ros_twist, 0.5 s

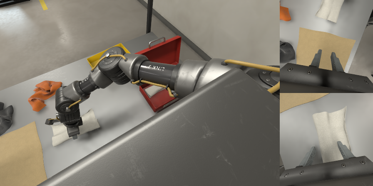R 423 192 45, 5 34 -94, 99 -12 1, 71. L 439 457 174, 1 -14 -99, -100 0 -1, 31. Base. Head -31 61. Camera 106 -33 741, 41 -25 -87, -52 -86 0

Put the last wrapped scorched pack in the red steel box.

right_twist: {linear: {x: 0.000, y: 0.001, z: -0.044}, angular: {x: 0.00, y: 0.00, z: 0.00}}
right_gripper: {position: 0.071}
left_twist: {linear: {x: 0.000, y: 0.000, z: 0.000}, angular: {x: 0.00, y: 0.00, z: 0.00}}
left_gripper: {position: 0.031}
cmd_vel: {linear: {x: 0.000, y: 0.000}, angular: {z: 0.000}}
head: {pan: 0.00, tilt: 0.00}
